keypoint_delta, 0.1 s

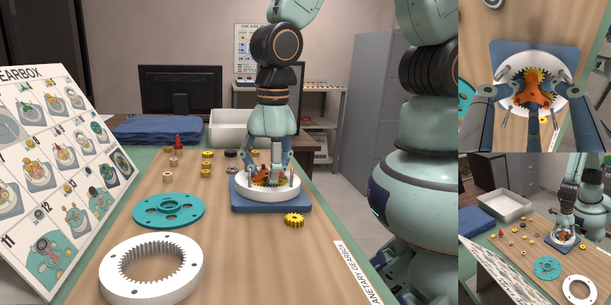R 83 236 565, 0 100 0, 92 0 -40, 28, tips 0 -25 145, 18 9 145, -19 9 145. Base. Camera 288, 0 31 95, 100 -1 0

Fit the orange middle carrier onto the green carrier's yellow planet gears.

R500500500504500499496500502t500502500i501500500m500500500 B500500500
